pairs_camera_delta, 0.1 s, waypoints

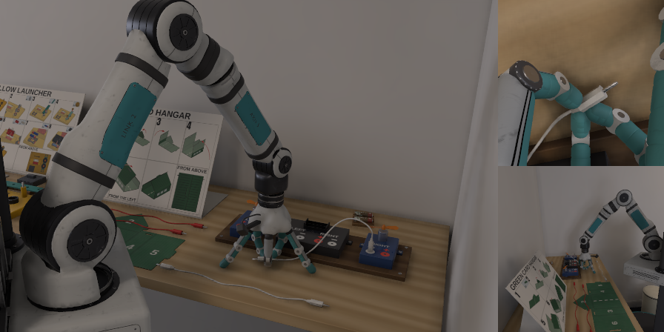R 46 226 1226, -2 95 33, 8 -32 94, 7, tips 0 -12 132, 102 -33 138, 7 10 132, -6 8 132, -101 -33 139. Base. Camera 617, 3 -94 -33

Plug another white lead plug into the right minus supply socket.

position x=+1 y=-6 z=-2 rotation rx=+0.2 ry=+0.7 rz=+0.3 grip=-7 thumb thumb_x=+0 thumb_y=+6 thumb_z=-5 index index_x=-2 index_y=+0 index_z=+2 middle middle_x=-3 middle_y=-5 middle_z=-4 ring ring_x=+2 ring_y=-4 ring_z=-4 little little_x=+2 little_y=+1 little_z=+1 | base forward=+0 left=+0 turn_left=+0.0
